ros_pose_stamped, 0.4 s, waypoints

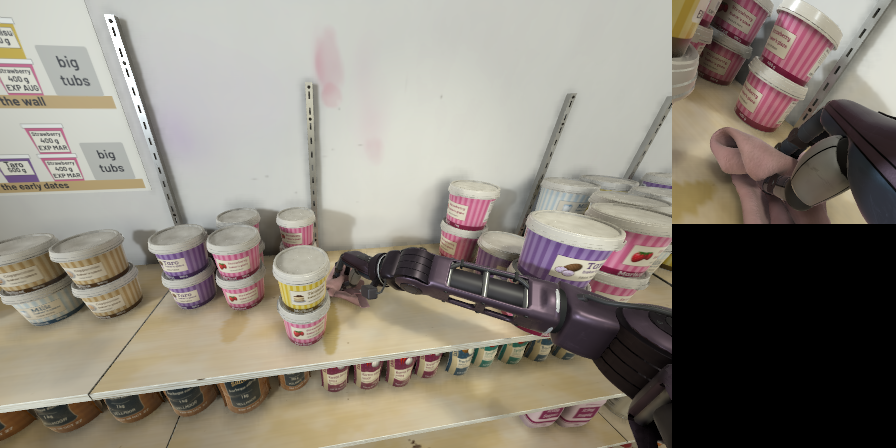R 561 56 1344, 18 45 -88, 71 56 43, 10, tips 12 26 104, 19 48 107, 8 49 108, -12 40 103, -23 40 92. Base. Head 7 25. Camera 141 10 1688, 90 12 -42, 13 -99 0
pose: {position: {x: 0.5607, y: 0.0559, z: 1.3438}, orientation: {x: -0.399, y: -0.883, z: -0.248, w: 0.011}}
gripper: {position: 0.0101}
thumb: {thumb_x: 0.0124, thumb_y: 0.0255, thumb_z: 0.1042}
index: {index_x: 0.0193, index_y: 0.0476, index_z: 0.1070}
middle: {middle_x: 0.0076, middle_y: 0.0488, middle_z: 0.1076}
ring: {ring_x: -0.0116, ring_y: 0.0402, ring_z: 0.1027}
little: {little_x: -0.0234, little_y: 0.0401, little_z: 0.0918}
base: {forward: 0.0000, left: 0.0000, turn_left: 0.000}
head: {pan: 0.127, tilt: 0.436}

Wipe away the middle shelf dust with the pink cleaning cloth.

pose: {position: {x: 0.4534, y: 0.0270, z: 1.3364}, orientation: {x: -0.399, y: -0.884, z: -0.244, w: 0.017}}
gripper: {position: 0.0001}
thumb: {thumb_x: 0.0167, thumb_y: 0.0607, thumb_z: 0.0872}
index: {index_x: 0.0148, index_y: 0.0207, index_z: 0.0940}
middle: {middle_x: 0.0044, middle_y: 0.0335, middle_z: 0.1002}
ring: {ring_x: -0.0096, ring_y: 0.0341, ring_z: 0.0995}
little: {little_x: -0.0233, little_y: 0.0406, little_z: 0.0917}
base: {forward: 0.0000, left: 0.0001, turn_left: 0.000}
